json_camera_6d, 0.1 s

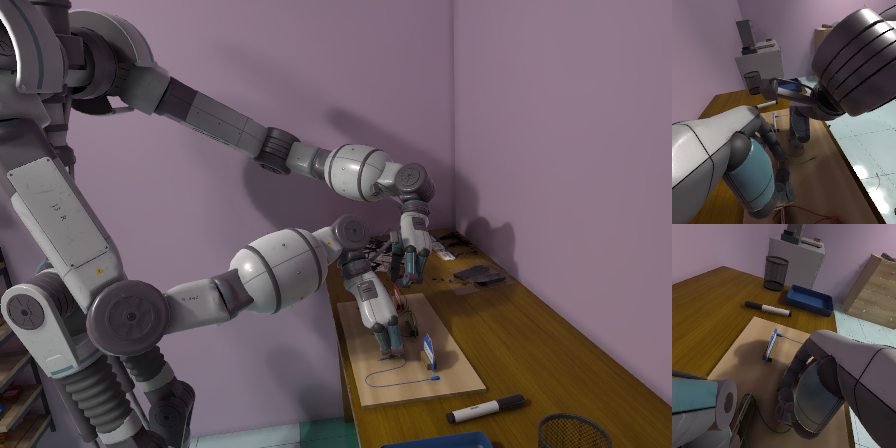R 125 256 960, 36 86 37, 5 38 -93, 0, tips 24 47 133, 27 68 135, 9 54 83. L 139 138 1056, -28 94 17, -25 -25 94, 3, tips 24 -41 133, 27 -75 135, 9 -54 93. Base. Camera 535, -8 -96 -28
{"right": {"position": [0.125, 0.256, 0.960], "rotation": [0.932, -0.350, -0.091, 0.051, 0.376, -0.925], "gripper": 0.000, "thumb": [0.024, 0.047, 0.133], "index": [0.027, 0.068, 0.135], "middle": [0.009, 0.054, 0.083]}, "left": {"position": [0.139, 0.138, 1.056], "rotation": [-0.925, -0.222, -0.309, -0.253, -0.246, 0.936], "gripper": 0.003, "thumb": [0.024, -0.041, 0.133], "index": [0.027, -0.075, 0.135], "middle": [0.009, -0.054, 0.093]}, "base": [0.000, 0.000, 0.000]}

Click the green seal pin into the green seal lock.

{"right": {"position": [0.125, 0.259, 0.962], "rotation": [0.933, -0.348, -0.090, 0.052, 0.378, -0.924], "gripper": 0.000, "thumb": [0.026, 0.056, 0.129], "index": [0.029, 0.060, 0.131], "middle": [0.009, 0.055, 0.080]}, "left": {"position": [0.139, 0.138, 1.056], "rotation": [-0.925, -0.223, -0.309, -0.253, -0.246, 0.936], "gripper": 0.003, "thumb": [0.024, -0.041, 0.133], "index": [0.027, -0.076, 0.135], "middle": [0.009, -0.054, 0.092]}, "base": [0.000, 0.000, 0.000]}
